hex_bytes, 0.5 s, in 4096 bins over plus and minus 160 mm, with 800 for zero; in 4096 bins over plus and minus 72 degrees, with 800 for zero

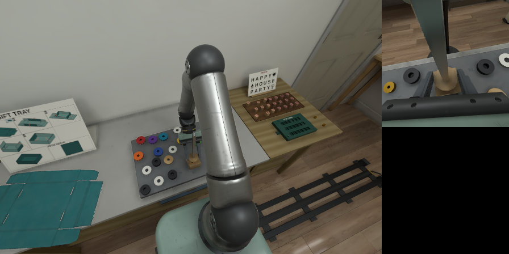R 12 716 379, 16 72 -68, -97 0 -23, 49. Base. Head -19 52. Camera 817, 0 79 61, 100 0 0

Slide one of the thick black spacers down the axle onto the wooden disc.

7E18008158008068006D5800800800800800
